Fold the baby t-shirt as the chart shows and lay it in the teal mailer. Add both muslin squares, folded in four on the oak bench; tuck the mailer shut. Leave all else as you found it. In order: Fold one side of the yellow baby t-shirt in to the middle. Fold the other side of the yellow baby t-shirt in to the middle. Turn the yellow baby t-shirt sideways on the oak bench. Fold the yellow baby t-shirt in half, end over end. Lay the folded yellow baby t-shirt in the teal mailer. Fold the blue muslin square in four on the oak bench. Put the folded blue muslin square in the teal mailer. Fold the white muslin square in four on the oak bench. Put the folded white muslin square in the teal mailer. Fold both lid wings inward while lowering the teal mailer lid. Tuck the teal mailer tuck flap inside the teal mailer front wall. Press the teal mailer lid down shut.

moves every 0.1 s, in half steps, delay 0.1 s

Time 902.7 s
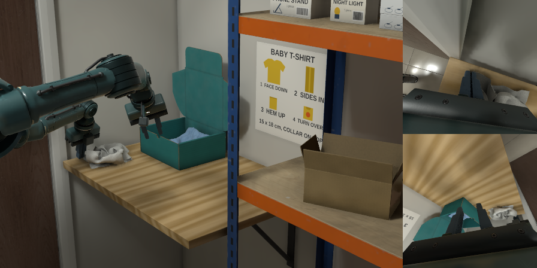C518 R462637681514587548405525482033e450569582 L394678756480592534576493565001e358632678

R499496484496486489540 L518442483497516495500
R498496479494482487538 L518432481497520495500
R498498477495482485500 L520432481498526498500
R496498477495482485500 L520440483500530498500
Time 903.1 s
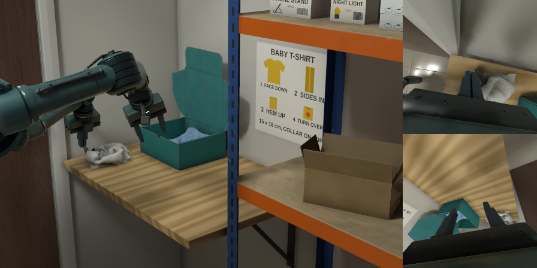C518 R461636677517587547411534470069e451566579 L398664752488593535585491552001e358633677

R496498479494482487500 L517446485502530498500
R498496479494484487500 L515450487504530499500
R496496479493482484500 L517452487504532499500
R496496479493482484500 L516452489505532497500
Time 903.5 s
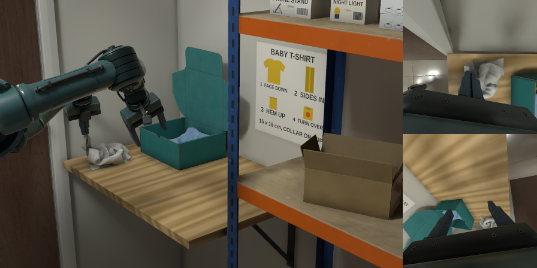C518 R461635672520587545420542457080e452562576 L401653748498592539595489531001e357634677

R496498479494482487500 L514454489505532497500
R496496481494482487500 L514458489504532499500
R494496480494482487500 L514458489504532499500
R493498482494482487500 L514458489505532497500
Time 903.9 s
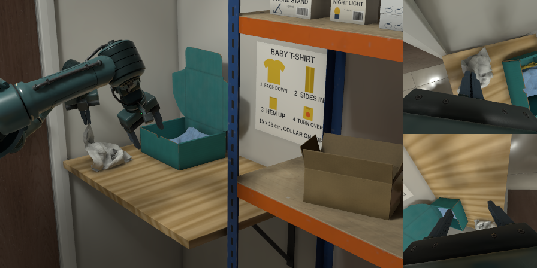C518 R459634667523586545432547445080e453559573 L405643746509591541599487506001e355634678

R495496483495484485500 L515460487505532497500e489494512
R495496483493482484500 L517462487504532499500
R493496482492482486500 L515462487504532499500
R491496484494482487500 L517462485505532497500
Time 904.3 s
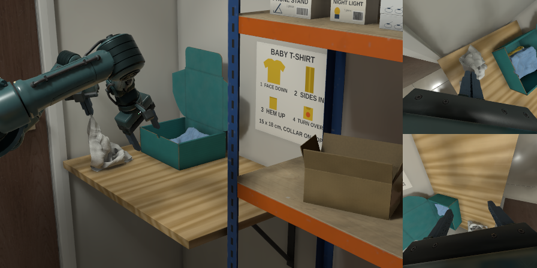C518 R458634664527586544445551434080e453556571 L408635742521589540597486482001e354633680

R491496484494484487500 L517462485505532497500
R493496484495484485500 L517462485504530499500
R493496484493484482500 L518462483508528502500
R491496484493484482500 L518460483514528503500
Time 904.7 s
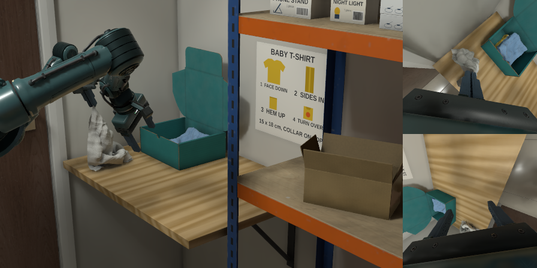C518 R456633660532584544463554425080e452552570 L412625738531587539589487457001e354631682

R489494486493486482500 L520460483518528503500
R489494484493486484500e487476502 L520460483517526505500
R489494484493486484500 L520460481517526505500
R489494484493486482500 L520460481517528505500
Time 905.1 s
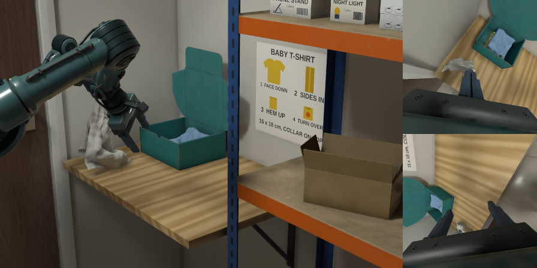C518 R454631657537582544476554419080e450547570 L416618735536583543580496441001e355628684

R487494483493486482500 L520462479517528505500
R487494483493486482500 L523462478517526505500
R489492486493486482500 L522462480518526503500
R489492486493486482500 L522462480518528503500
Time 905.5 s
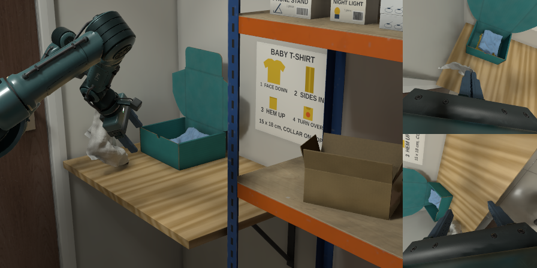C518 R451630653543578544493552415080e448544570 L421609730542578546567508426001e356626686

R489492486493484482500 L523462478517528505500
R489494486493486482500 L525462478517526505500
R489494486495486483500 L525466476517526505500
R488494488495486483500 L523466476517526505500
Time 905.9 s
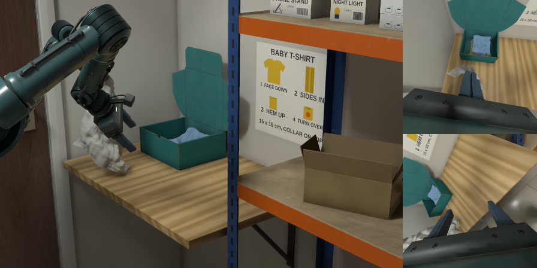C518 R449628650548574546509548413080e445541570 L426601725548574547550521416001e357622688

R490492488493486482500 L525466476515528505500
R492492490493486482500 L525468476516528503500
R491492492493486482500 L525470476518526503500
R491494492493486484500 L525470476517526505500
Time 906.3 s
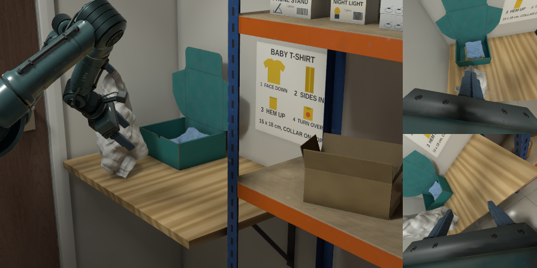C518 R447627648553570548525541413080e443538571 L431594720555570546531534411001e359618689

R493492495493486482500 L525474476517526507500
R495492495493484482500 L525476476519526508500
R496492499495484483500e485486505 L525476476521522508500
R494492501497484483500 L525476478522520510500
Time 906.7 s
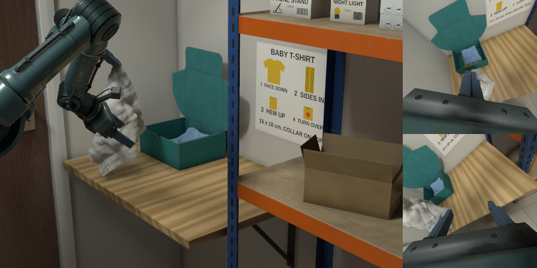C518 R446625647556565552540533415080e440535572 L436589715560566545512548413001e361614691

R492492500499484484500 L525478478522520510500
R493492503499484484500 L525476476522520510500
R493490505497484483500 L525478476522520510500
R491490506497484483500 L525478476522520512500
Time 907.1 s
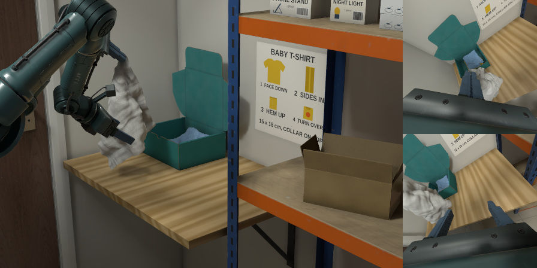C518 R444623647557558558554526420080e438534573 L442584710561564547495563422001e364609691

R491492506499484484500 L525480476522520512500
R491492506499484484500 L527480477522520510500
R490490508497484483500 L529482477522520510500
R488492510497484483500e499502506 L527482477522520510500
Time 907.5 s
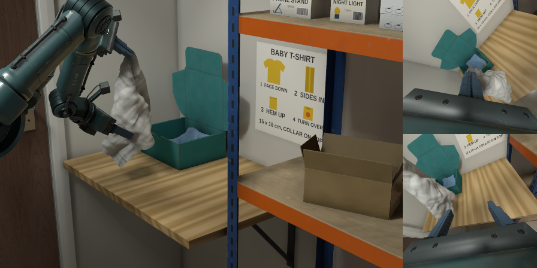C518 R442621649557552564566517427080e436533575 L448579705563561549478574436001e367604692

R488492510497484483500e510512502 L527482477522520510500
R489492512499484484500e508508502 L529482475524520513500
R489490512499484484500 L529484475524520513500
R489490512499484484500 L527486477522520510500
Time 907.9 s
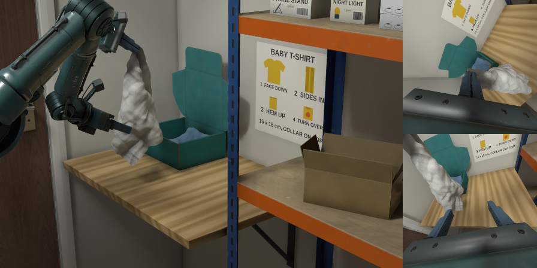C518 R439619651554546570577507436080e436534576 L454576699565558550463581454001e370599691

R492492511499486485500 L522490482517516507500
R494496509498490489500 L517492485513512507500
R497498506 L510496492507508503500
R498498502500498498500
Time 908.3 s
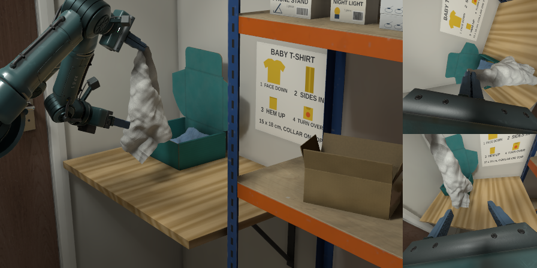C518 R438618653552542574582500442080e435533577 L458574696567556549455583466001e372596690

L500500502500500500500
hold
L500500500
hold
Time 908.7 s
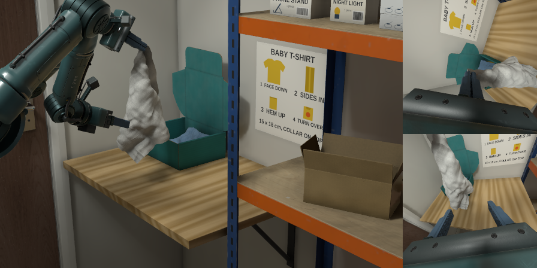C518 R438618653552542574582500442080e435533577 L458574696567556549455583466001e372596690

hold
hold
hold
hold
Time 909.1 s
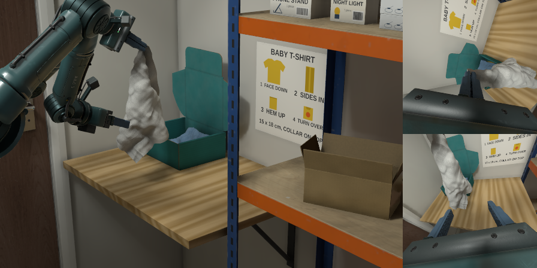C518 R438618653552542574582500442080e435533577 L458574696567556549455583466001e372596690

hold
hold
hold
hold
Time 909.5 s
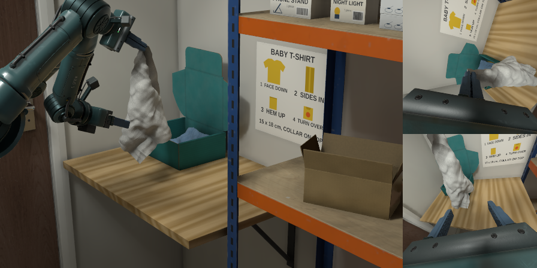C518 R438618653552542574582500442080e435533577 L458574696567556549455583466001e372596690

hold
hold
hold
hold
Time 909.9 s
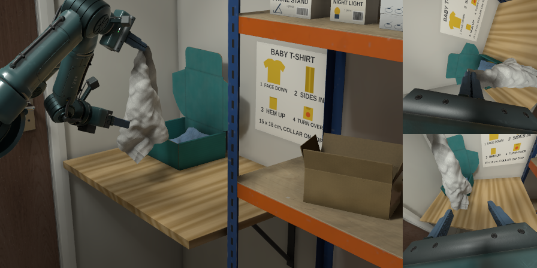C518 R438618653552542574582500442080e435533577 L458574696567556549455583466001e372596690

hold
hold
hold
hold
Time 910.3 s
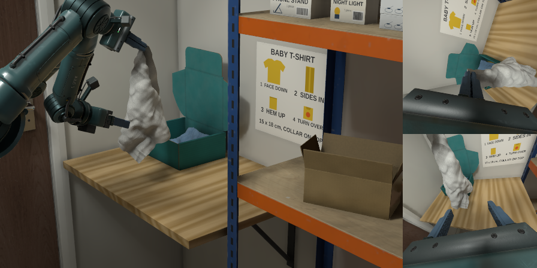C518 R438618653552542574582500442080e435533577 L458574696567556549455583466001e372596690

hold
hold
L500500500491492494500
L500500500478482486500
L500500498468472475500
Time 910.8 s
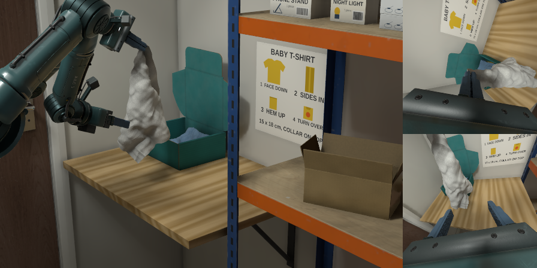C518 R438618653552542574582500442080e435533577 L458574696566556549460582460001e373597689

L500502500461466470500
L500500500455460467500
L500500500450456464500
L500500500448456461500
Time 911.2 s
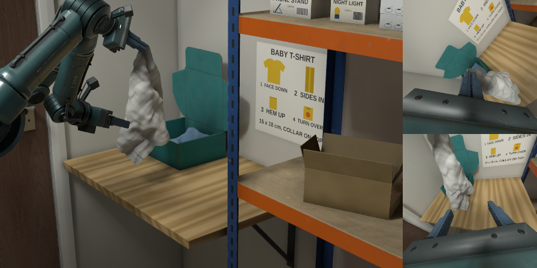C518 R438618653552542574582500442080e435533577 L458574696566556549493570429001e376601684

L500502500449456460500
L500500500449456460500
L500502500448456461500
L500500500448456461500
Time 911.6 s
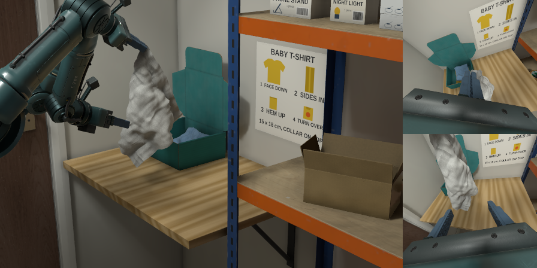C518 R438618653552542574582500442080e435533577 L458574696567556549536534413001e381606676

L500502500448456461500
L500500500450456462500
L500500498450454462500
L500500498448454461500
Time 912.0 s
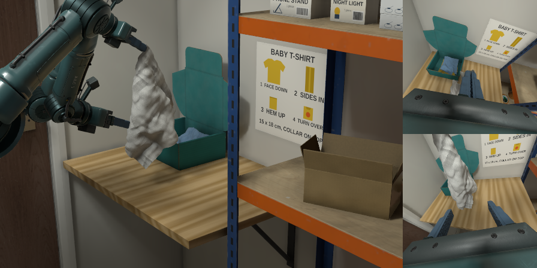C518 R438618653552542574582500442080e435533577 L458574696567556549566486426001e385609667

L500500500448456461500
L500500500448456461500
L500502500448456461500e512502470
L500502500450456462500e505502483
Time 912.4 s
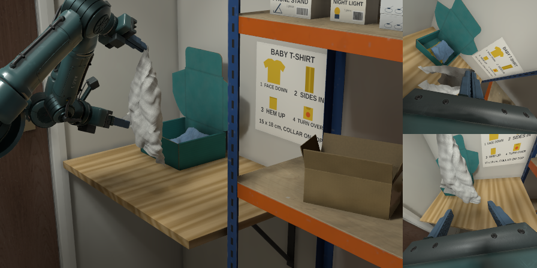C518 R438618653552542574582500442080e435533577 L458574696566556549574443465001e388610659

L500500500450456462500e501502494
L500498500452458464500e500500502
L500498500457464467500e500498502
L500500500465470473500e500500502
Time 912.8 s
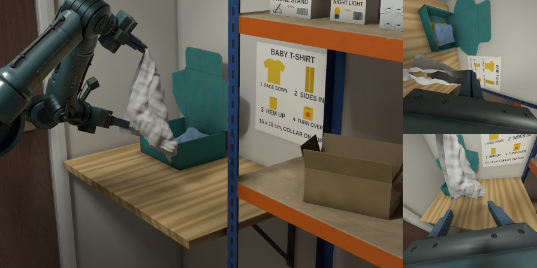C518 R438618653552542574582500442080e435533577 L458574696566556549559420513001e389610658

L500500500474478479500e499500504
L500500500486488489500
hold
L500500500498498500500
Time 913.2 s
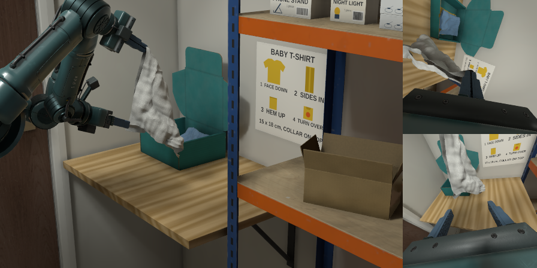C518 R438618653552542574582500442080e435533577 L458574696567556549545417533001e389610659

hold
L500500500500500500500
hold
hold
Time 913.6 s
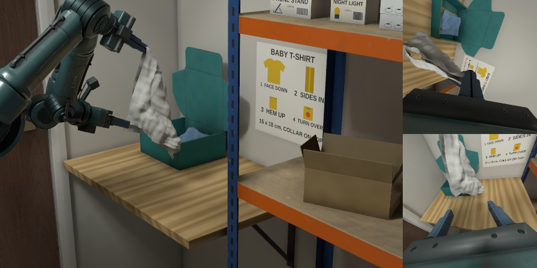C518 R438618653552542574582500442080e435533577 L458574696566556549545417534001e389610658

hold
hold
hold
hold
